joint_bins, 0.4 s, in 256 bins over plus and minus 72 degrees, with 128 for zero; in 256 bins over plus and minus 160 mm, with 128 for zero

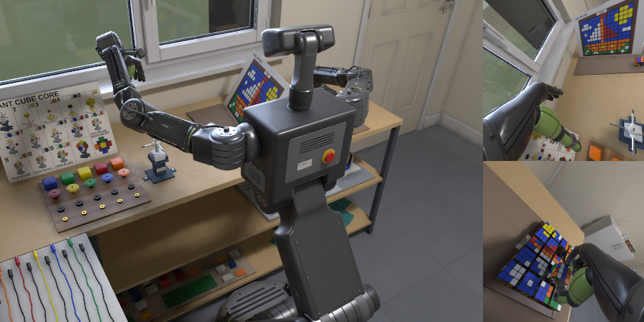R joints 79 54 -96 58 56 -87 97, 506 -572 87, -17 0 -99, 0 -100 0, 18, tips 17 24 107, 17 70 107, 7 45 63, -10 42 56, -22 42 51. L joints 86 28 -41 47 75 -89 -35, 652 253 339, 0 -1 -100, -67 74 -1, 96, tips 15 12 123, 21 -106 124, 4 -106 125, -13 -107 122, -28 -104 102. Torso joints 409. Base. Camera -831 734 1086, 69 -44 -58, -52 -85 3

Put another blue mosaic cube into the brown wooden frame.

126 129 129 129 128 131 131 8 128 128 128 128 128 128 128 128 128 128 128 128 128 128 128 128 128 128 128 128 128 128 255 128 128 128 128 128 128 128 128 128 128 128 128 128 128 128 128 128 128 128
